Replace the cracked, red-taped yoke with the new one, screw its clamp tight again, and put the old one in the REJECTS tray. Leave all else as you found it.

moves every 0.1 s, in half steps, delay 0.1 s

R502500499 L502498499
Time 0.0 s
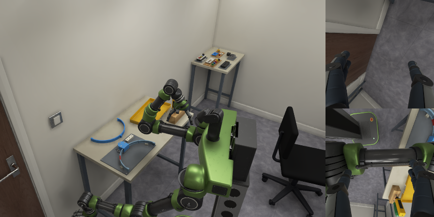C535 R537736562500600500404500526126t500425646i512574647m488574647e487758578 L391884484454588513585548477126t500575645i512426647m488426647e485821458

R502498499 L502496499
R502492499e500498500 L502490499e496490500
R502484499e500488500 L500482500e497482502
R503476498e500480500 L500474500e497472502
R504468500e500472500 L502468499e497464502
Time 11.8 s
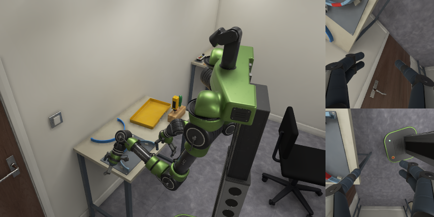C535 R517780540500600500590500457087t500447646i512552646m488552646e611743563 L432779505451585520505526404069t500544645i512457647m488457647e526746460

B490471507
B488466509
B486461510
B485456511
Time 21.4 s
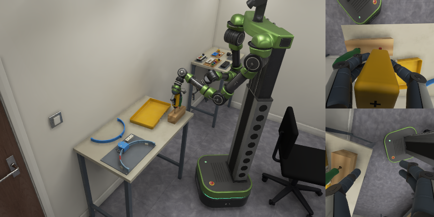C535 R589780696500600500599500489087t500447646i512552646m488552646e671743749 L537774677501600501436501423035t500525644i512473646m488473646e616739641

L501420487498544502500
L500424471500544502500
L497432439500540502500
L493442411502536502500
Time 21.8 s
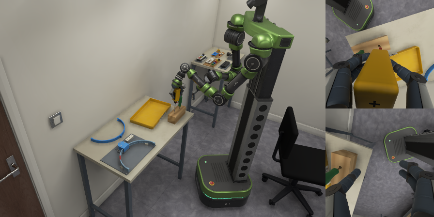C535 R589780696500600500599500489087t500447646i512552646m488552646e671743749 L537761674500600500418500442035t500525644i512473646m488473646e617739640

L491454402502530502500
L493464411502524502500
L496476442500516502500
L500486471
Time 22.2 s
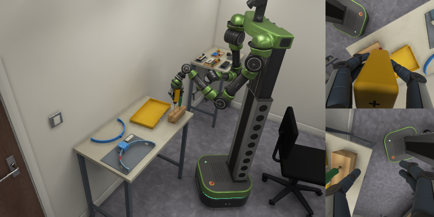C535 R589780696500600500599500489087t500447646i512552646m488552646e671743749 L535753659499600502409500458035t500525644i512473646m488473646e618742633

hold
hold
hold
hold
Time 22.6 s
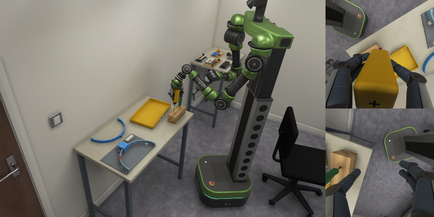C535 R589780696500600500599500489087t500447646i512552646m488552646e671743749 L535752657499600502408500460035t500525644i512473646m488473646e618742632

hold
B501503500
Lt500463481i500535485m500535485 B505512500
B510524500
B516536500
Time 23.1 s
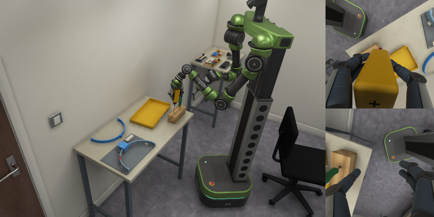C535 R589780695500600499599500489087t500447646i512552646m488552646e670743747 L535752656499600501409499460035t500525644i512473646m488473646e617742630

B520546500
B523553500
B525557499
B525558499
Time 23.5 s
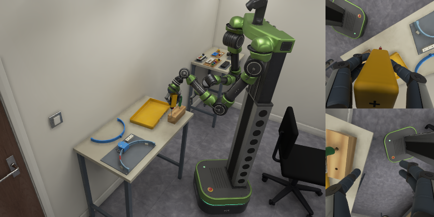C535 R582780675500600500599500489087t500447646i512552646m488552646e663743728 L528752636499600501409500460035t500525644i512473646m488473646e611742611

B524555500
B521550500
B518542500
B514532500
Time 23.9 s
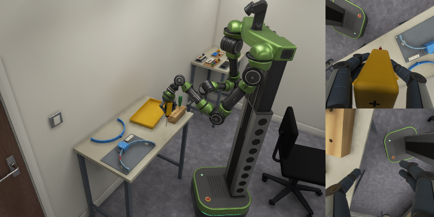C535 R574780650500600500599500489087t500447646i512552646m488552646e655743704 L519753611499600502408500460035t500525644i512473646m488473646e602742587

B509519500
B504508500
B505502500
B513501500
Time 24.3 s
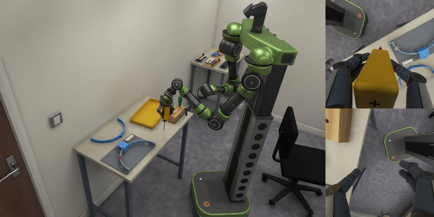C535 R570780640500600500599500489087t500447646i512552646m488552646e652743694 L516753601499600502408500460035t500525644i512473646m488473646e599742577

B523502499
B532505500
B540507500
B547508500
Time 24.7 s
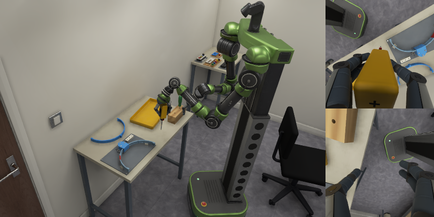C535 R563780641499600500599501489087t500447646i512552646m488552646e644743693 L509752602498600501408499460035t500525644i512473646m488473646e590742575

B552508499
B555508500
Lt500464482 B558508500
B559508500
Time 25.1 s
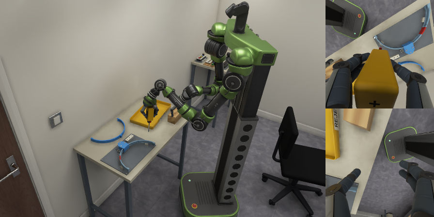C535 R538780634500600500599500489087t500447646i512552646m488552646e616743686 L483753595499600502408500460035t500525644i512473646m488473646e563742569

B559509499
B557509499
B554508499
B549507500
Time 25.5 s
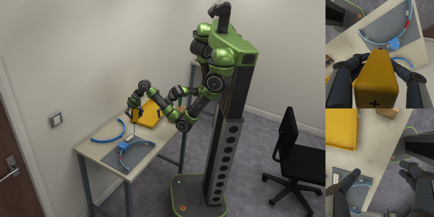C535 R516780629500600500599500488087t500447646i512552646m488552646e598743682 L461753591499600501408500460035t500525644i512473646m488473646e544742565

B543507500
B536506500
B529504500
B520503500
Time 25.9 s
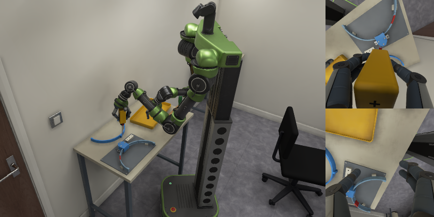C535 R495780625500600500599500488087t500447646i512552646m488552646e576743678 L441753586499600502408500460035t500525644i512473646m488473646e523742560

B511502500
hold
hold
hold
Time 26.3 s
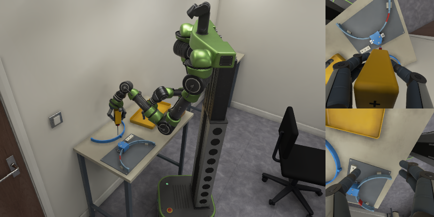C535 R491780624500600500599500488087t500447646i512552646m488552646e573743677 L437753585499600502408500460035t500525644i512473646m488473646e520742559

hold
hold
hold
hold
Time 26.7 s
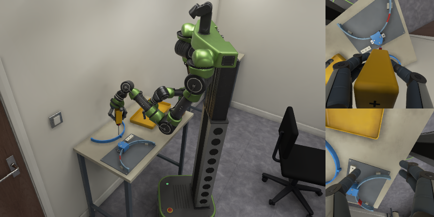C535 R492780624500600500599500488087t500447646i512552646m488552646e574743677 L438752585499600501408500460035t500525644i512473646m488473646e520742559

hold
hold
L507526503
L507556505
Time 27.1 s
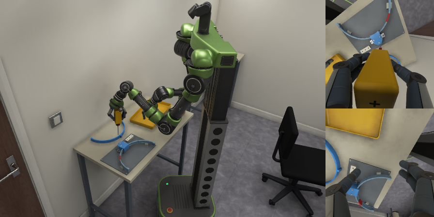C535 R492780624500600500599500488087t500447646i512552646m488552646e573743677 L437752585499600502408500460035t500525644i512473646m488473646e520742559

L505576503t500464483i500535484m500536484
L504574501
L504552499
L504528501
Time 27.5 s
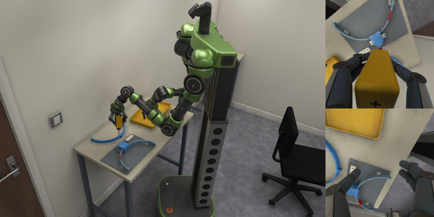C535 R492780624500600500599500488087t500447646i512552646m488552646e573743677 L438763586499600501408500460035t500525644i512473646m488473646e525744558

hold
L502500500
hold
hold
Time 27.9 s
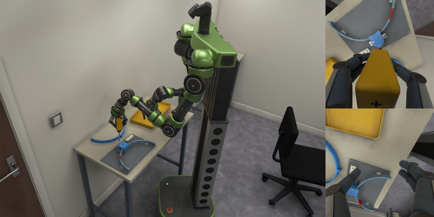C535 R492780624500600500599500488087t500447646i512552646m488552646e573743677 L438768586499600501408500460035t500525644i512473646m488473646e526745557

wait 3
L504502499502500500500
L502514500501500496500
L502520498
L502520498501500496500
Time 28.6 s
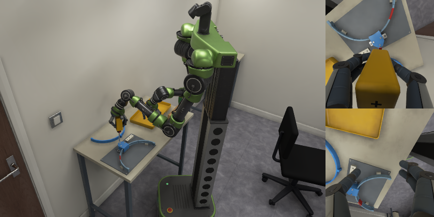C535 R492780624500600500599500488087t500447646i512552646m488552646e573743677 L438769586500600502408501460035t500525644i512473646m488473646e526745557

L502516498
L504516499
L504518499
hold
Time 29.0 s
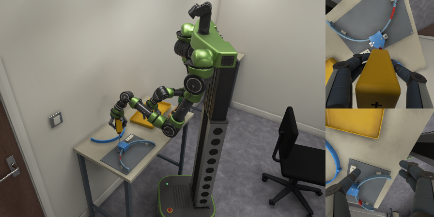C535 R492780624500600500599500488087t500447646i512552646m488552646e573743677 L438771586501600503408502460035t500525644i512473646m488473646e526745556

hold
Lt500461479i500532487m500533487
hold
hold
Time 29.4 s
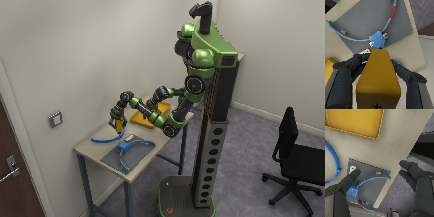C535 R492780624500600500599500488087t500447646i512552646m488552646e573743677 L438771586501600503408502460035t500525644i512473646m488473646e526745556

L505518497
hold
hold
hold
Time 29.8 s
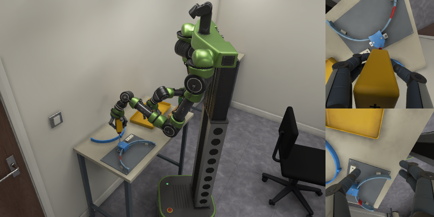C535 R492780624500600500599500488087t500447646i512552646m488552646e573743677 L438771586501600503408502460034t500524644i512473646m488472646e526745556

L503518497
hold
hold
hold
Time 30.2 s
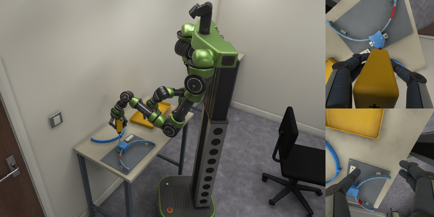C535 R492780624500600500599500488087t500447646i512552646m488552646e573743677 L438771586501600503408502460034t500524644i512472646m488472646e526745556

L503518495
hold
hold
L505518497
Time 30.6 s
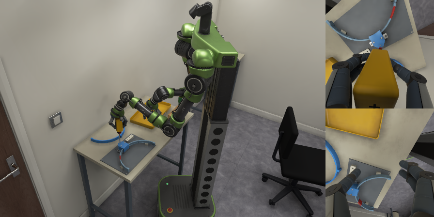C535 R492780624500600500599500488087t500447646i512552646m488552646e573743677 L438771586501600503408502460034t500524644i512472646m488472646e526745557

hold
L505518497
hold
L503518497
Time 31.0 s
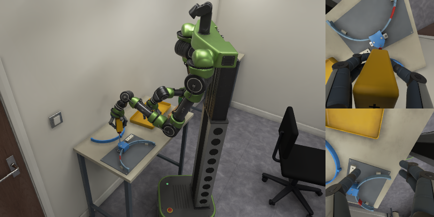C535 R492780624500600500599500488087t500447646i512552646m488552646e573743677 L438771586501600503408502460034t500524644i512472646m488472646e526745557

hold
L503518497
hold
hold
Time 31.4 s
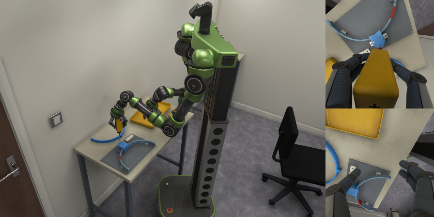C535 R492780624500600500599500488087t500447646i512552646m488552646e573743677 L438770586501600503408502460034t500524644i512472646m488472646e526744557

hold
L503518495
hold
L503516497
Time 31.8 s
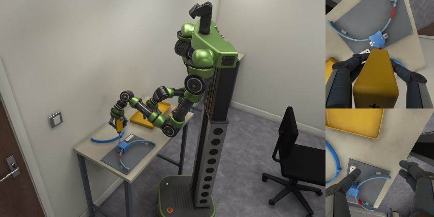C535 R492780624500600500599500488087t500447646i512552646m488552646e573743677 L438771586501600503408502460034t500524643i512472646m488472646e526744557

hold
hold
hold
hold
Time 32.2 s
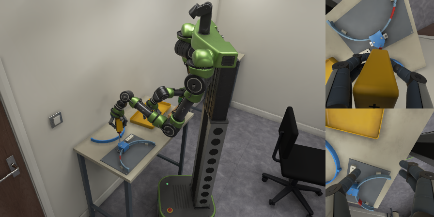C535 R492780624500600500599500488087t500447646i512552646m488552646e573743677 L438770586501600503408502460034t500524643i512472646m488472646e526744557

hold
hold
hold
L505504497
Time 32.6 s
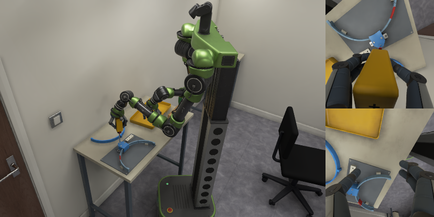C535 R492780624500600500599500488087t500447646i512552646m488552646e573743677 L438770586501600503408502460034t500524643i512472646m488472646e526744557

L505490497
L503478497
L503468495
L507468486
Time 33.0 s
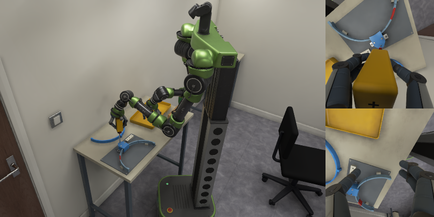C535 R492780624500600500599500488087t500447646i512552646m488552646e573743677 L438770586502600502408503460035t500524644i512472646m488472646e526745557

L516478472
L520492461
L520502459
L514514468
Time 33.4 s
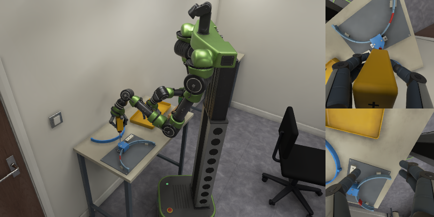C535 R492780624500600500599500488087t500447646i512552646m488552646e573743677 L439766582502600502408502460035t500524644i512472646m488472646e527745555

L508518480
L504516491
hold
hold
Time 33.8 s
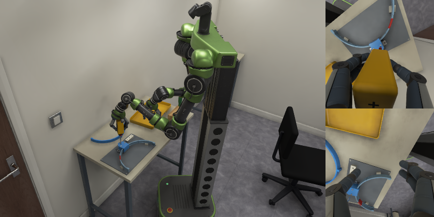C535 R492780624500600500599500488087t500447646i512552646m488552646e573743677 L441769578502600503408503460035t500524644i512472646m488472646e530746553

hold
hold
L502498500
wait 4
L504498499
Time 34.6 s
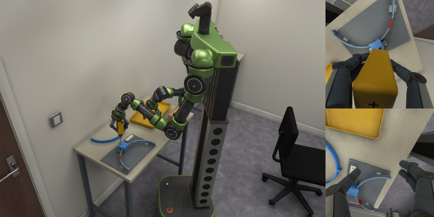C535 R492780624500600500599500488087t500447646i512552646m488552646e573743677 L441769578502600502408503460035t500524644i512472646m488472646e530746553

L504502499
L502508502
L502512502
L502514502
L502514500
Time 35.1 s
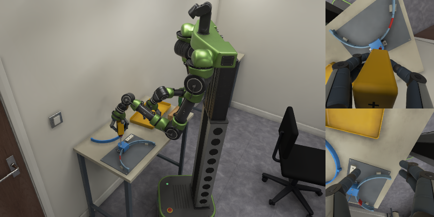C535 R492780624500600500599500488087t500447646i512552646m488552646e573743677 L441771578502600502408503460035t500524644i512472646m488472646e530746553

L504516499
L504518499
L503518497
hold
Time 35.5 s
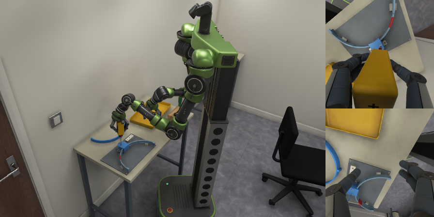C535 R492780624500600500599500488087t500447646i512552646m488552646e573743677 L441771579501600503408502460035t500524643i512472646m488472646e531746553

hold
hold
L503520497
hold
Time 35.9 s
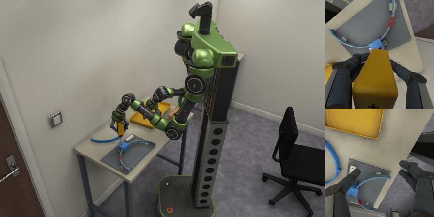C535 R492780624500600500599500488087t500447646i512552646m488552646e573743677 L441771579501600503408502460035t500524643i512472646m488472646e530746553

L503518497
hold
hold
L503518497
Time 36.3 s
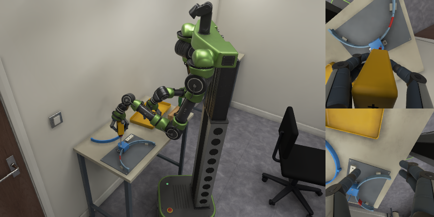C535 R492780624500600500599500488087t500447646i512552646m488552646e573743677 L441771579501600503408502460034t500524643i512472646m488472646e530746553

hold
L503518497
hold
L503518495
